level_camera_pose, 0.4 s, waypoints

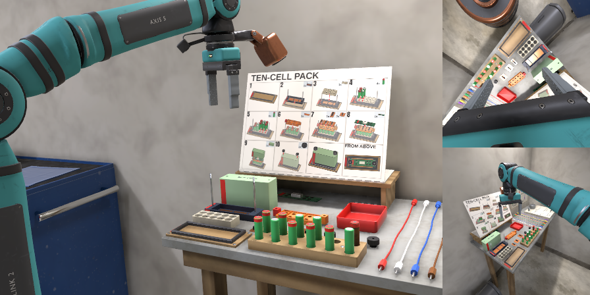R -2 93 1066, 0 100 0, -42 0 91, 104. Base. Camera 412, -1 19 98, 100 7 0
R500523516500600500458500591104 B500500500

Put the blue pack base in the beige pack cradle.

R500523520500600500429500571104
